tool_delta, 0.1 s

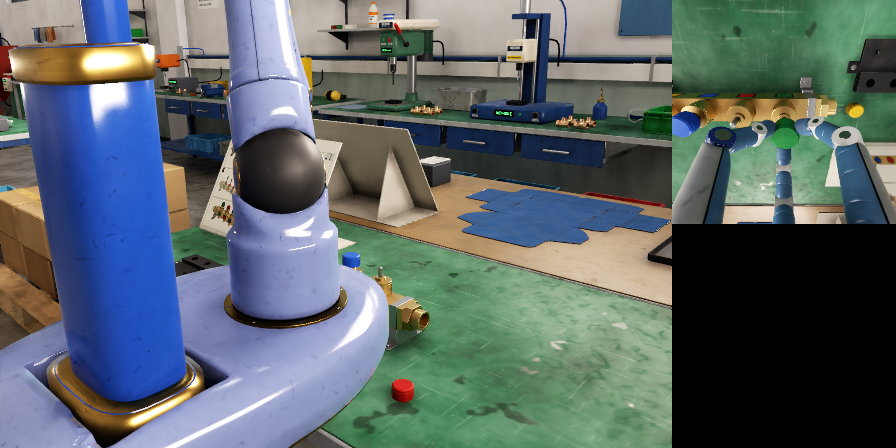R -84 355 1115, 0 100 0, -27 0 96, 25, tips 0 -19 146, 19 11 145, -17 10 146. Base. Camera 506, -1 30 95, 100 3 0

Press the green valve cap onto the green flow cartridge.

R499500500500500500485t500521489i475485484m524484484 B500500500
